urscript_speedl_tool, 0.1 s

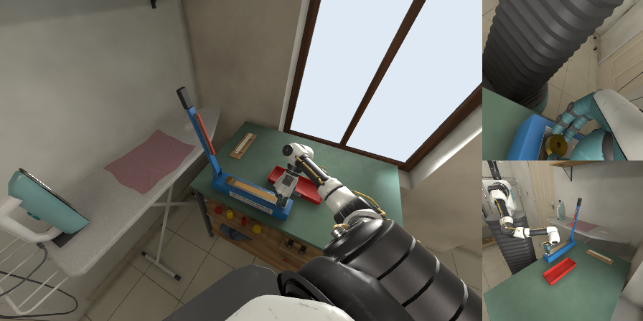R 186 696 418, 0 100 0, -61 0 -79, 20, tips 15 29 124, 24 64 126, 6 63 125, -11 43 56, -22 42 51. Base. Head -33 46. Camera 792, 0 72 69, 100 0 0

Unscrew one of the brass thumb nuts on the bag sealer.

speedl(in_tool([0.000, -0.003, 0.005, -0.02, 0.00, 0.87]), a=5)
rq_move(191)
set_thumb([-0.005, -0.024, 0.000])
set_index([0.001, 0.019, -0.001])
set_middle([0.000, 0.018, 0.001])
set_ring([0.000, 0.000, 0.000])
set_little([0.000, 0.000, 0.000])
set_base([0.000, 0.000, 0.00])
set_head([0.00, 0.00])
